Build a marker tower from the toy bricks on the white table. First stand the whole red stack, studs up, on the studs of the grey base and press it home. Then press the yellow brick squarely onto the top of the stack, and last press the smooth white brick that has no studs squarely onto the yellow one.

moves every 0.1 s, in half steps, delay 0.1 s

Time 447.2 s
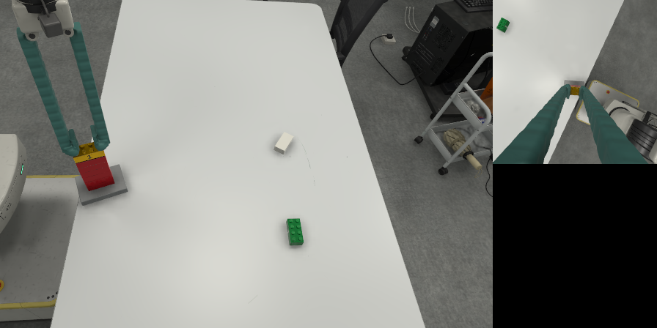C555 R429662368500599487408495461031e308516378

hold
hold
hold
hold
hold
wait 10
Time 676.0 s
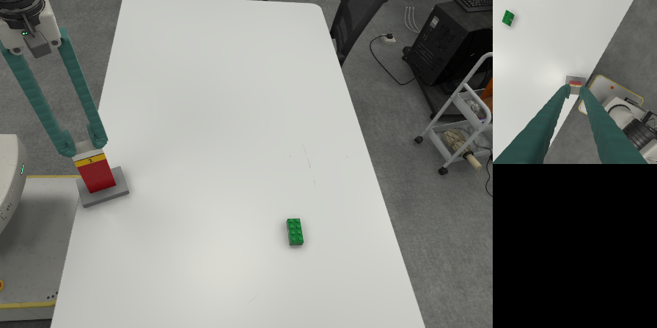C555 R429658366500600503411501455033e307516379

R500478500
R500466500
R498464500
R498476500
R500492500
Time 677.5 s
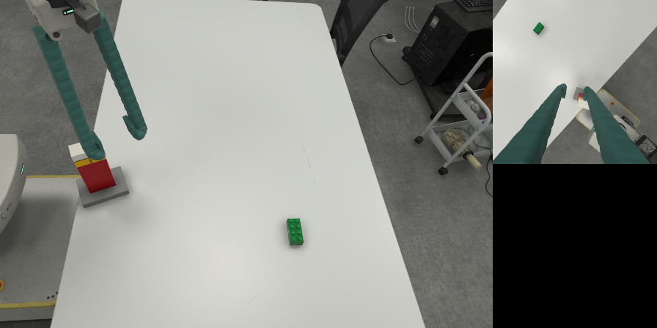C555 R455650360507600499426504433071e323517377

R608536479494472487500
R608538479496472486500
R606536479496470486500
R606538477494470487500
R606538479494472487500
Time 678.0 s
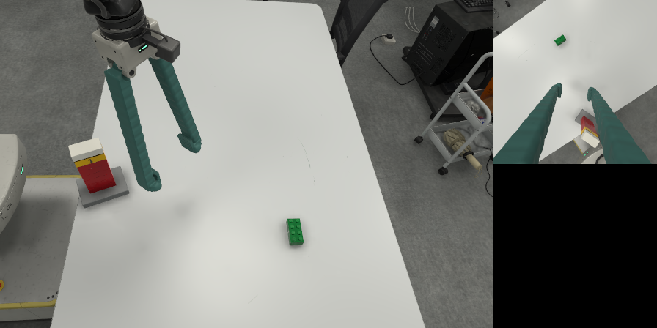C555 R483659355515599498446506416094e345520374

R606534479494472485500
R606536479494472485500
R606536479494472487500
R608538479494472487500
R608536479494470487500
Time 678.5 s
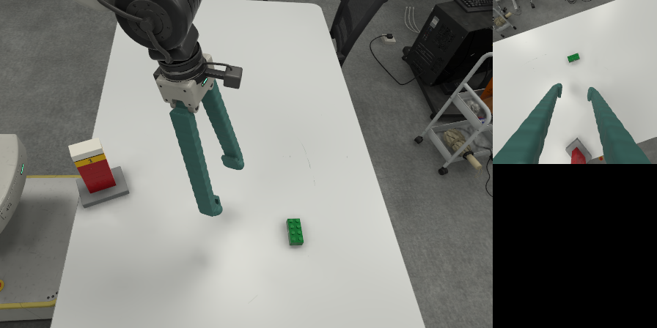C555 R511669349524597498469506405094e365525370

R606534479496470486500
R606536479496472486500
R606538479494472485500
R604538482494472485500
R593540483496474486500
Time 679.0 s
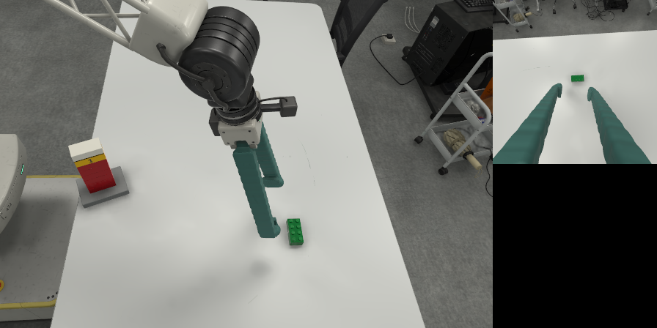C555 R538678344532595502496503400094e386534364

R577540486496478488500
R553536492496486490500
R528532500497492492500
R511518502499496494500
R502506502
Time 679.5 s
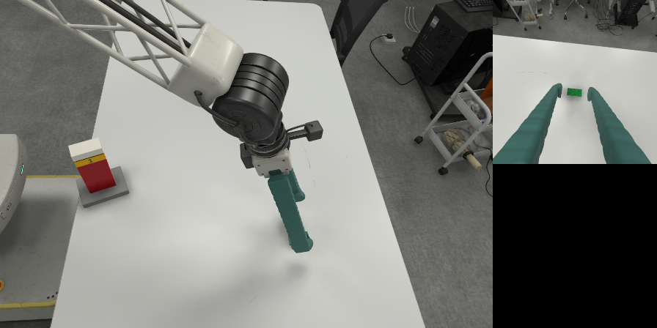C555 R550687342537593504508501400094e395539361

hold
hold
hold
hold
R504522501500500500490
R508544501498500500500
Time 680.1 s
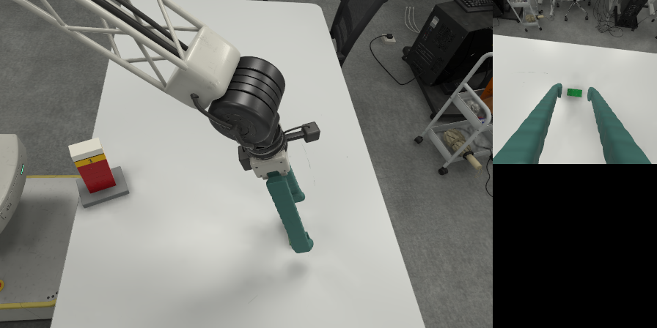C555 R551687342538593504508501400094e396539361

R512556500
R510550500
R508542501500500502500
R506530501
R504516499
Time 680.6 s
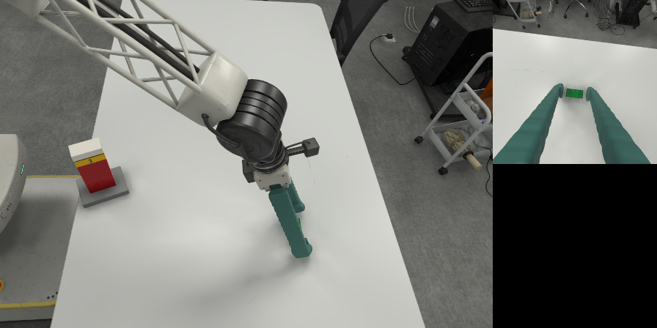C555 R553699342536593503509500400084e403543360

hold
R500500500
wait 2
R500498500500500500460
R500500500500500500460
R500500500500500500460
hold
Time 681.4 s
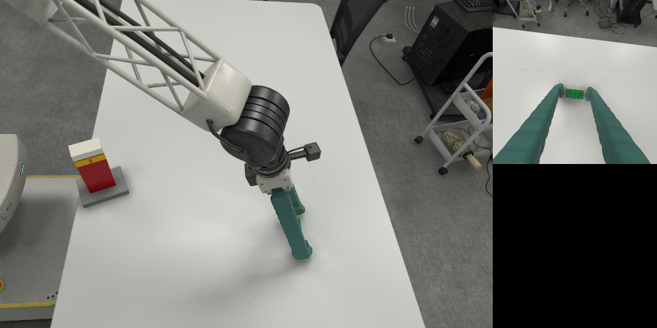C555 R554701342536593503509500400084e403544360

hold
R498500500500500500460
R498500500500500500460
R500498500500500500460
R502500500500500500490
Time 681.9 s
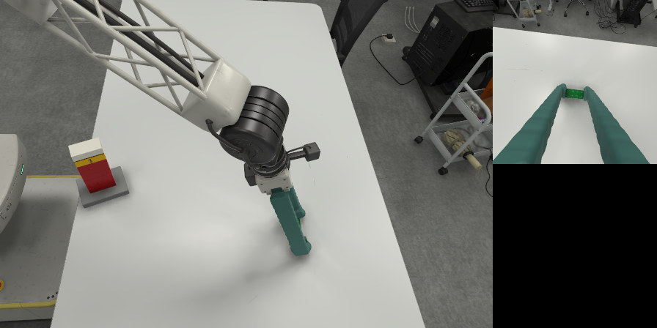C555 R553701342536593503509500400063e403543360

R500500500500500500490
R500500500500500500490
hold
hold
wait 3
R498474500500502500500
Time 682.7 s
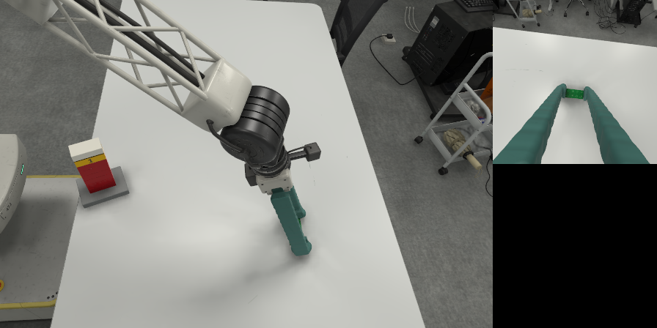C555 R554701342536593503509500400063e403544360

R494448501500506500500
R476422504500514500500
R455420507500522500500
R425424512498526500500
R407444515498528502500
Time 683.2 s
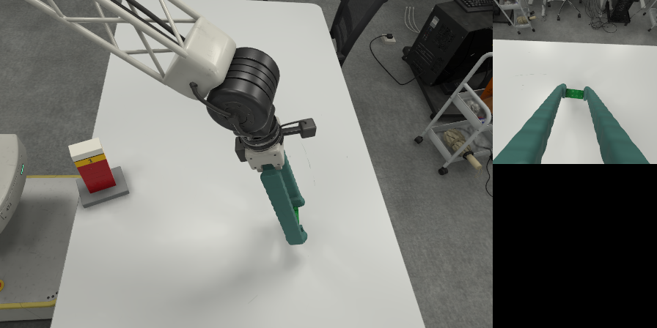C555 R544684344537593498494500400063e388535365

R400456518500528502500
R396460518501526504500
R395462517501526504500
R396462518501526504500
R395462517501526504500
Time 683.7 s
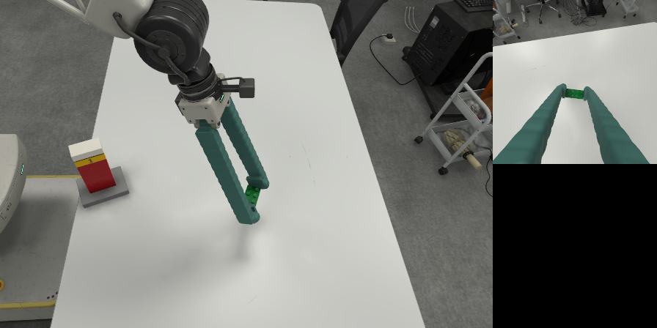C555 R518673348537592489470500405063e361524373

R396462518501526504500
R396464518503528506500
R396464518503528506500
R395464517501526504500
R395462517501526504500
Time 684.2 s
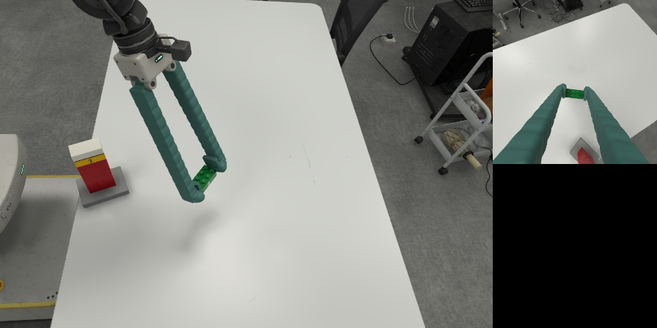C555 R490663353533592481448501414063e336518377

R396462518503526504500
R396464518503528506500
R396462518501528504500
R396462518501528504500
R394462519503526504500
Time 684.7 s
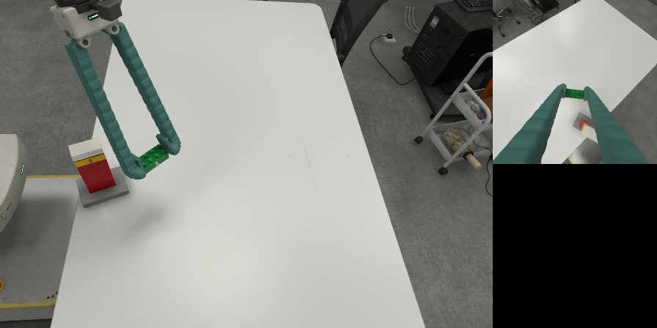C555 R463653358528592474429502430063e311516378

R394464519503526506500
R394464519503528506500
R398468520503528504500
R408484519503524504500
R421506514503522506500
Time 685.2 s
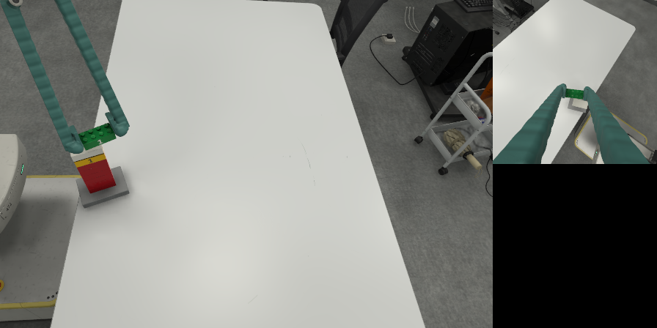C555 R436645362522593469415503448063e290517375

R455524509501516506500
R485532504501510504500
R498524502
R500508500502502502500
hold
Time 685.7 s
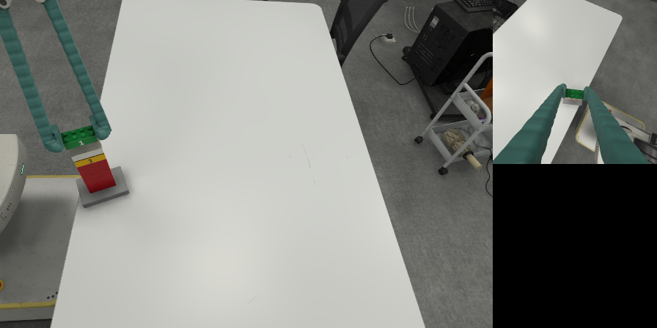C555 R430651364517593468411501455063e290517375

hold
R500500502
hold
hold
hold
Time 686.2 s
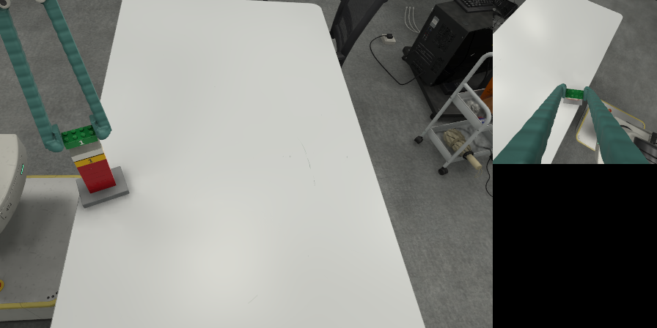C555 R430651364517593468411501455063e290517375

hold
R502512500502500502500
R504526499504500501500
R504528499506500501500
R502520500
R500512500502498500500
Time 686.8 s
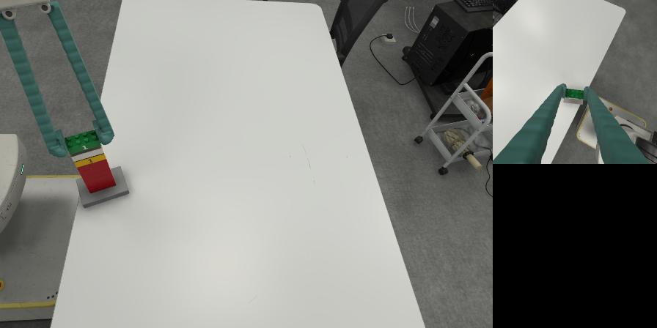C555 R431655364516595472410502455063e293517376

R500510500
R498506500
R500504500
R500502500
hold
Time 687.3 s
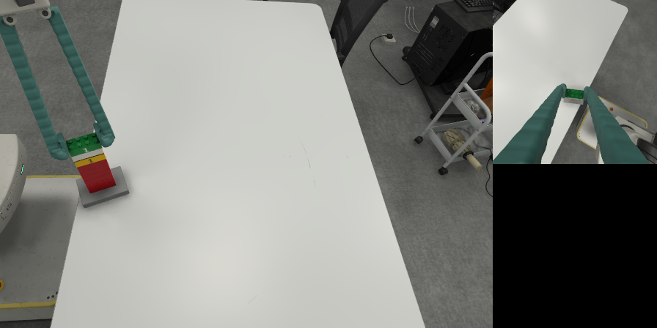C555 R431657364516595472411502455063e293517376

hold
R500502500500500500517
R500500500
hold
hold
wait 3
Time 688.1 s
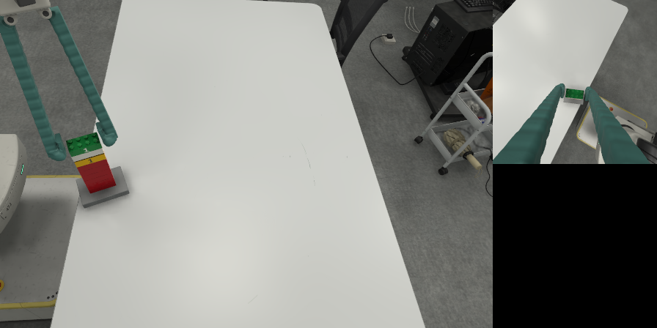C555 R431657364516595472411502455080e293517376

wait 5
R500500498
hold
hold
hold
R500482500
R500464500502500502500
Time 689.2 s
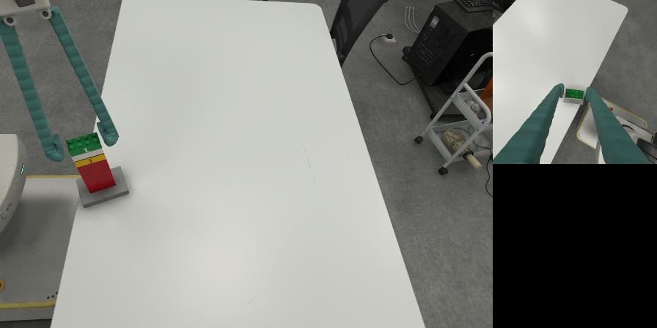C555 R431657363516595472411502455080e292517376

R498458500509500505500
R498464502513500508500
R498478502511500506500
hold
hold
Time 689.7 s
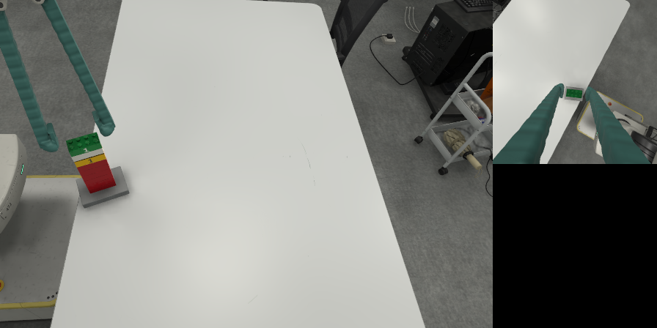C555 R430648364512597480411502455080e292517377

hold
R498500500509500507460
R496500503520500511460
R497502505527500514460
R497498505524500512500
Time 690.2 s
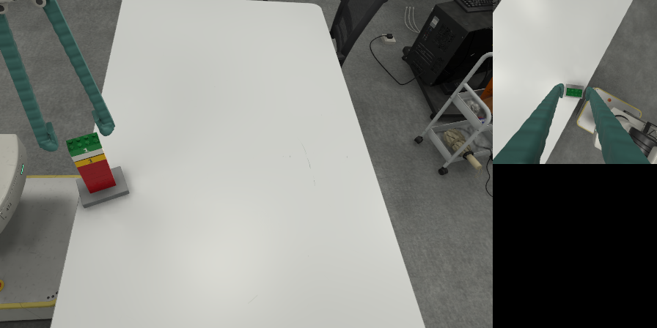C555 R430649364508599489411502455077e297516379

R499500504518500511460
R499500504509500507465
R500506502503500504500
R498512500500500502500
R500514498
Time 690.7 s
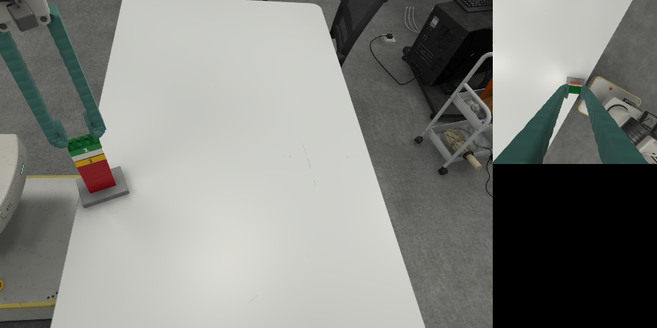C555 R430649365501600501411501455035e304516379

R498510500
R500504500
hold
hold
hold
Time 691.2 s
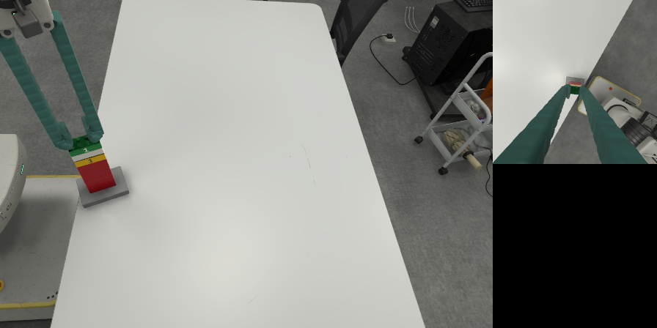C555 R430651365501600501411501455030e304516379

R502504500502502500500
R502506502504502501500
R502508500
R500508500
R500510502500500498500
R500514502
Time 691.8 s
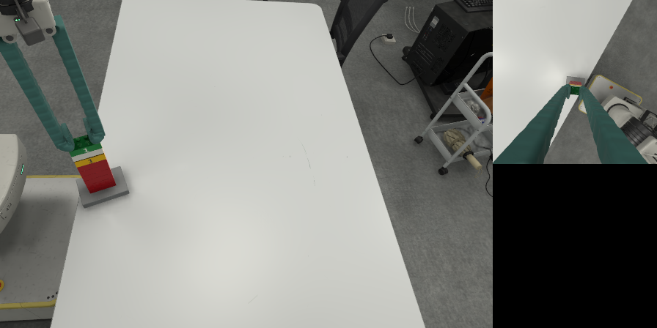C555 R430652365500600503410502456030e305516379

R500520500500500498500
R500524500500500498500
R500528502499500496500
R500534502
hold
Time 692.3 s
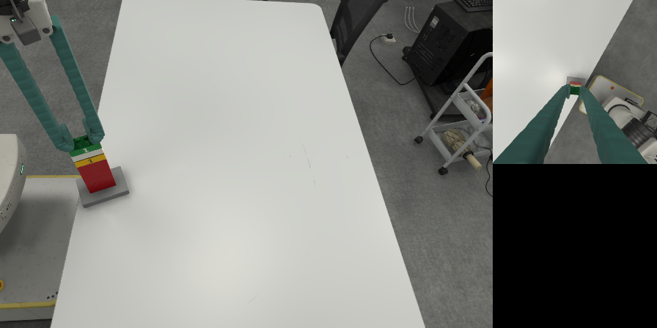C555 R430652365502600503410503456030e304516379

hold
hold
hold
hold
hold
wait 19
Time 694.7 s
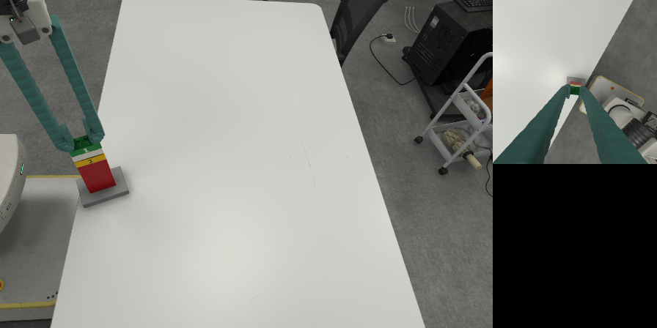C555 R430652365502600503410503456030e304516379

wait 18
R500534500498500500500
R500534500498500502500
R500534500496500503500
R500534500497500505500
R498536500497500505500
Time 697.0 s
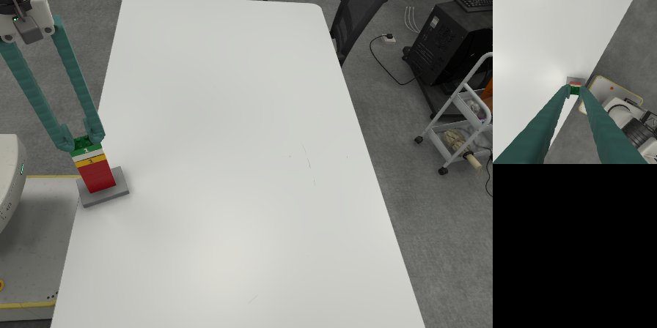C555 R430652365501600501410502456030e306516379

R498536498497500505500
R496536499497500505500
hold
hold
hold
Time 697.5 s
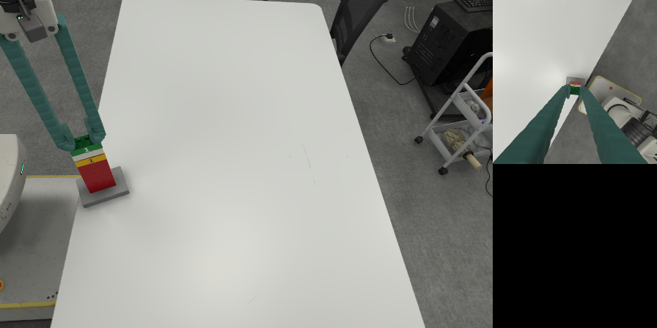C555 R430652365500600501410501456030e306516379

hold
hold
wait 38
R498536498498500502500
hold
R498536498498500502500
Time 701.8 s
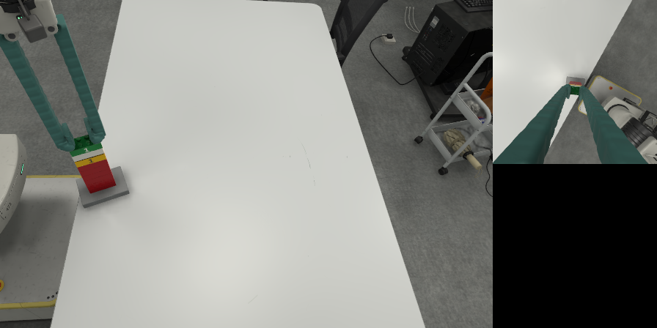C555 R430652365501600501410501456030e306516379

hold
hold
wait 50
R500534500
hold
hold
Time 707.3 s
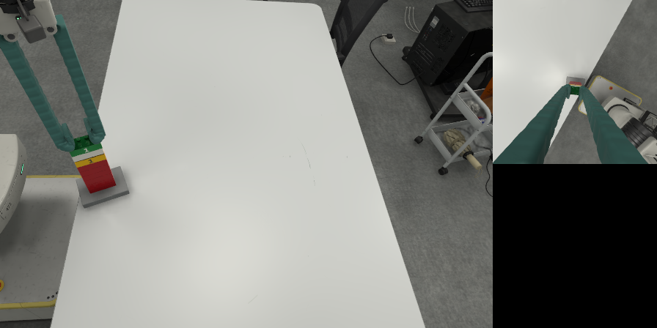C555 R430652365500600501410501456030e306516379

R498534498498500500500
hold
hold
hold
hold
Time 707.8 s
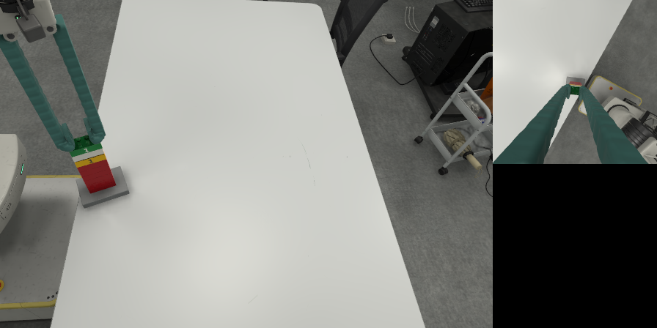C555 R430653365501600501410501456030e306516379

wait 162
R500534500
R500536500
hold
hold
hold
hold
hold
hold
hold
hold
hold
hold
hold
hold
hold
hold
hold
hold
hold
hold
hold
hold
hold
hold
hold
hold
hold
hold
hold
hold
hold
hold
hold
hold
hold
hold
hold
hold
hold
hold
hold
hold
hold
hold
hold
hold
hold
hold
hold
hold
hold
hold
hold
hold
hold
hold
hold
hold
hold
hold
hold
hold
hold
hold
hold
hold
hold
hold
hold
hold
hold
hold
hold
hold
hold
hold
hold
hold
hold
hold
hold
hold
hold
hold
hold
hold
hold
hold
hold
hold
hold
hold
hold
hold
hold
hold
hold
hold
hold
hold
hold
hold
hold
hold
hold
hold
hold
hold
hold
hold
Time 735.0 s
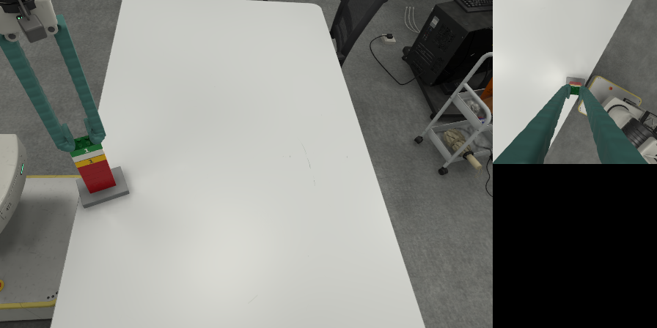C555 R430653365500600501410501456030e306516379

hold
hold
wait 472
R498526500
R498518500
R498510500
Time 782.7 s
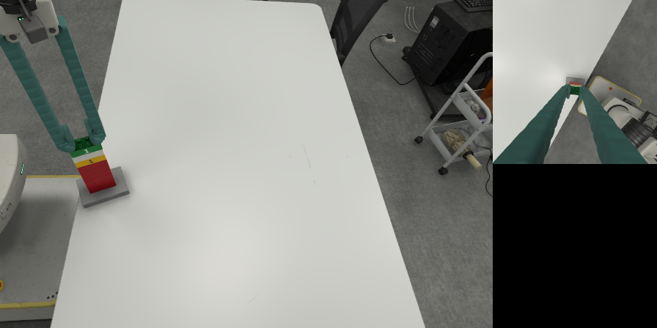C555 R430653365500600500410500456030e306516379

R500502500
R500492500
R500484500
R500486500
hold
hold
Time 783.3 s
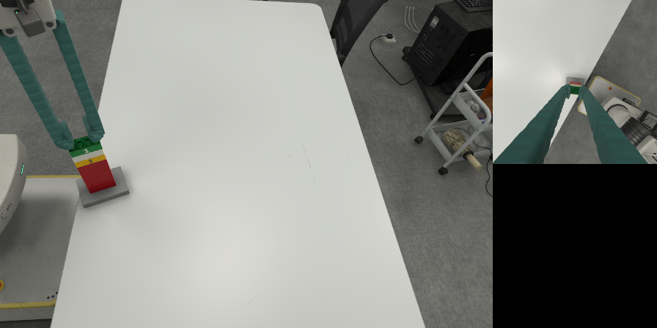C555 R430651365500600500410500456030e305516379

hold
hold
hold
R500504500
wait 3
R500498498487500492540
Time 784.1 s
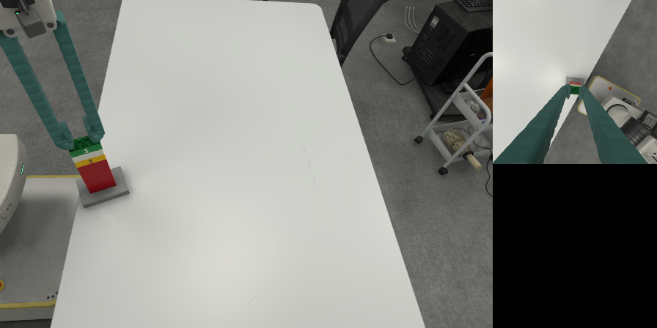C555 R430651365500600500410500456030e305516379

R501496496473500486540
R502490498467498483540
R503494495469498485540
R501492496473498484540
R503496495475498486540
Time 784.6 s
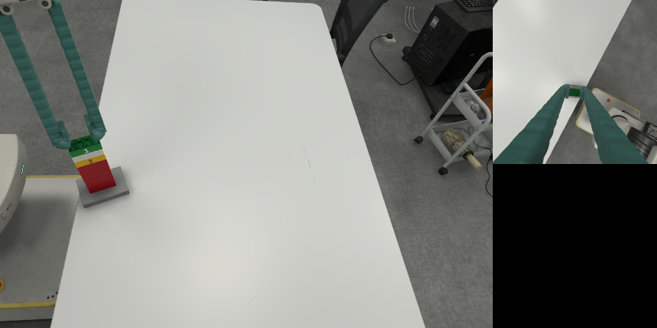C555 R430649364511597476411499455047e293517376

R502496498484500490535
hold
R500500498502500500500
hold
R500500500
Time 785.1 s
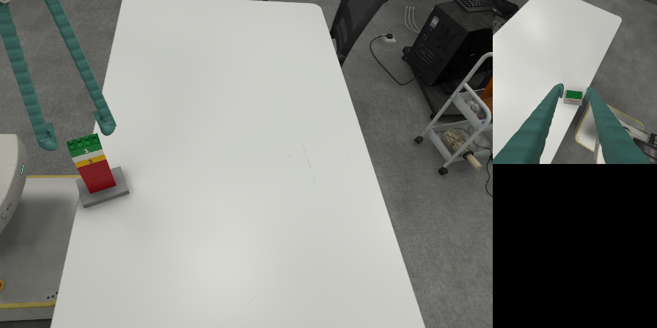C555 R431649364517593467411500455086e291517375

hold
hold
R500514500
R500530500
R500536500
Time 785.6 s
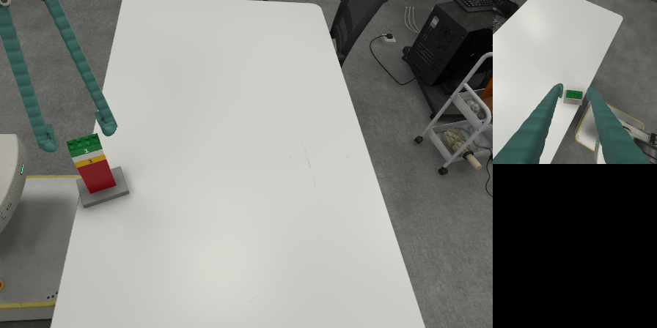C555 R431652364517593468411500455086e292517375

R500532500
R500524500
R500516500
hold
hold
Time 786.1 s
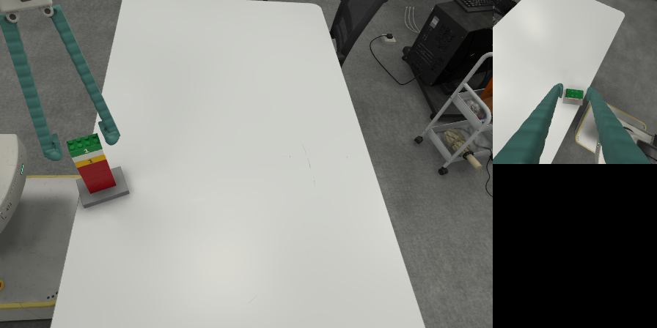C555 R431657364517593468411500455086e293517375

hold
hold
hold
R500498500
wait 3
R500502500500500500460
R500502500500500500460
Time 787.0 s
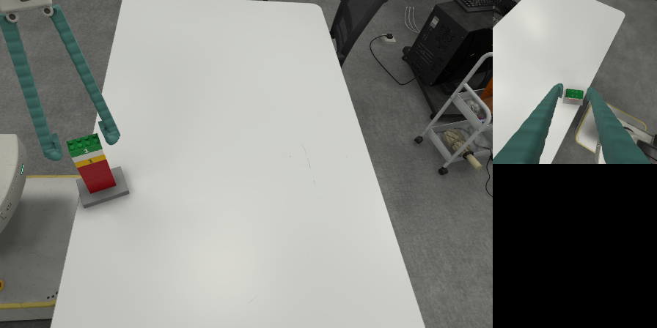C555 R431657364517593468411500455086e293517375

R500502500500500500460
hold
R500500500500500500460
R500500500500500500460
R500500500500500500460
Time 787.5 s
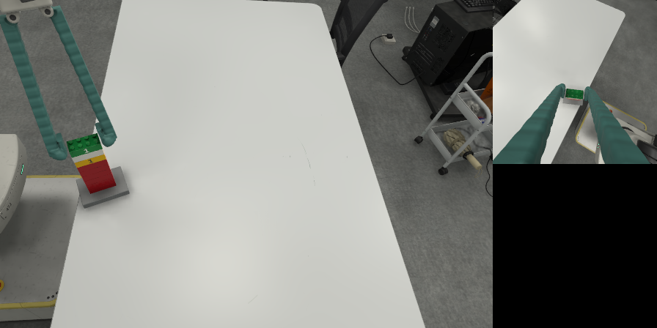C555 R431657364517593468411500455064e293517375

R500500500500500500490
R500500500500500500490
R500500500500500500490
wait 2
R506478497500498500500
R517462495500494500500
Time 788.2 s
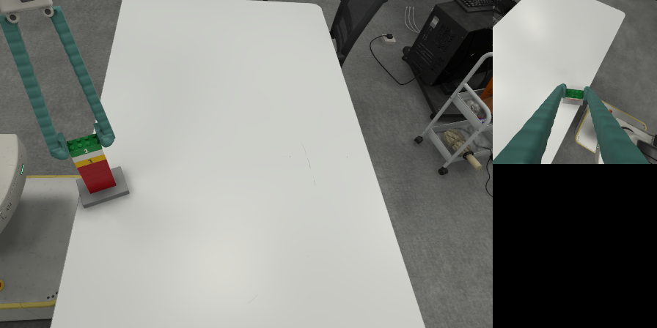C555 R431656364517593468411500454063e293517375

R549470490500486500500
R583494485500478500500
R600516482498474498500
R602526482497472496500
R603530484497472494500
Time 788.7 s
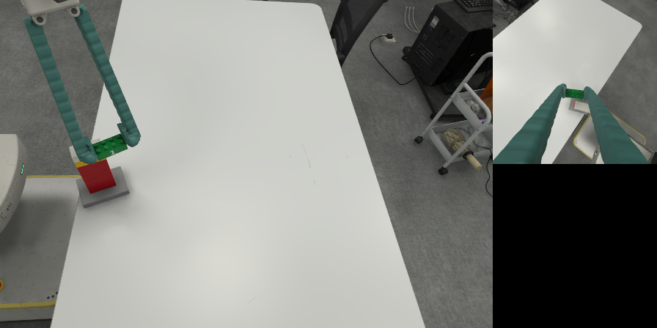C555 R451655360521594472421500439063e307516378

R603530484499472496500
R601530484499472496500
R600532482497472496500
R600530482497472494500
R601532484499472494500
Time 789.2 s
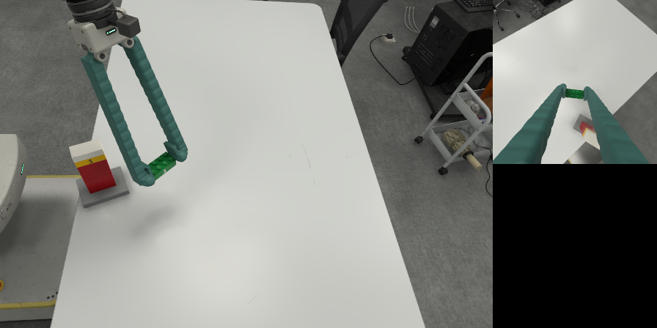C555 R477663356528594478438500421063e328517378

R600530482499472496500
R601532484499474496500
R603532484499474496500
R601530484499472494500
R600530482499472496500
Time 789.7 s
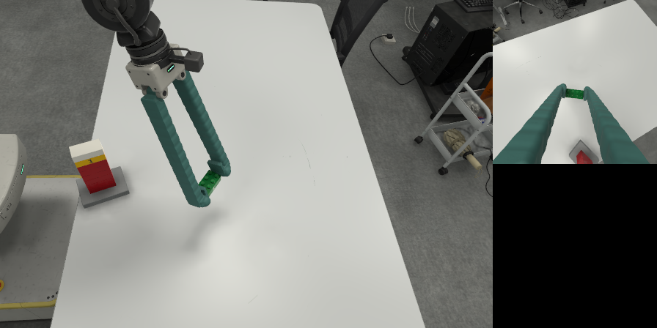C555 R504671351532594486459501409063e352521375

R601530484499474496500
R603532484499474496500
R601532484499474494500
R600532482499474494500
R600532482499472496500
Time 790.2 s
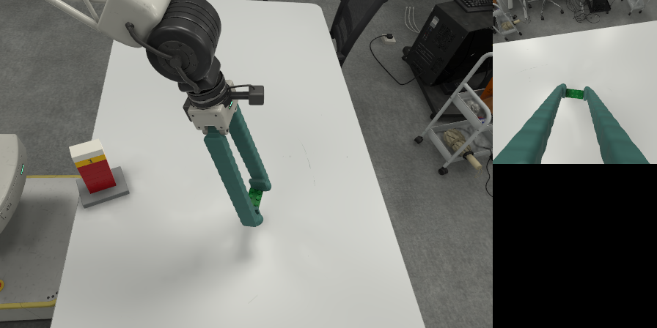C555 R530679346536593495482501402063e376529369

R601534484499472496500
R595536485499474496500
R579542488499476494500
R559550491499480494500
R534548495499486494500
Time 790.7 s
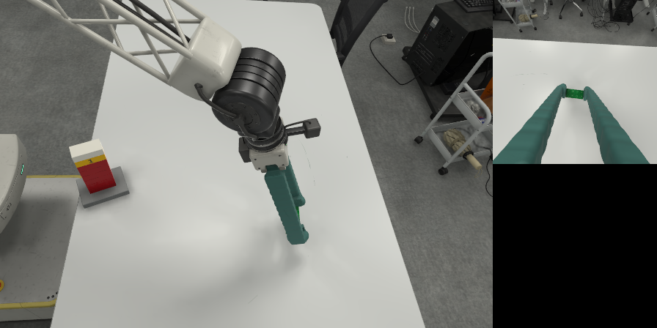C555 R552690343536593503505501400063e398540362

R510538498499492496500
R500518500500496498500
R498506500
hold
hold
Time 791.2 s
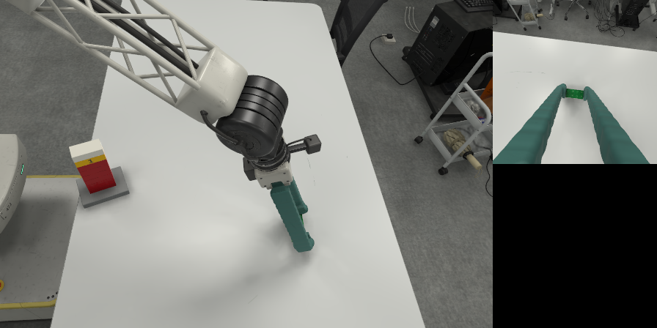C555 R554695342538593504509501400063e400542361

hold
R500514500
R500528500500500502500
R500530498
R498520498
R498512500
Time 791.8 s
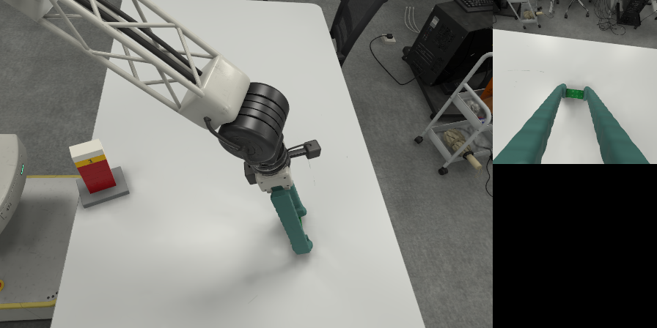C555 R554700342537593504509501400063e402543360

R500508500
hold
R500504500500500500500
hold
hold
R502504500500500500527
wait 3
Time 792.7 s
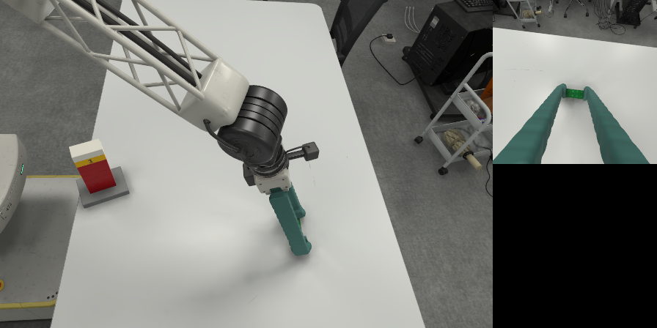C555 R553700342537593503509500400063e402543360

hold
R500498500
hold
hold
hold
